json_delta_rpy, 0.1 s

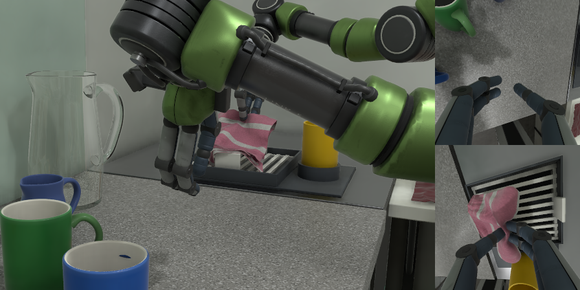R 640 -396 128, 5 17 -99, -13 -98 -17, 1, tips 0 -12 146, 12 6 147, -12 7 147. L 545 161 139, 14 -35 -93, -13 -93 33, 20, tips 0 19 146, 12 -18 146, -12 -18 146. Base. Camera 290 815 323, 32 -93 -21, -94 -33 3

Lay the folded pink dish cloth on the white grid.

{"right": {"position": {"x": 0.4, "y": -6.6, "z": -11.5}, "rotation": {"roll": -0.5, "pitch": -0.1, "yaw": 0.8}, "grip": 0.00}}
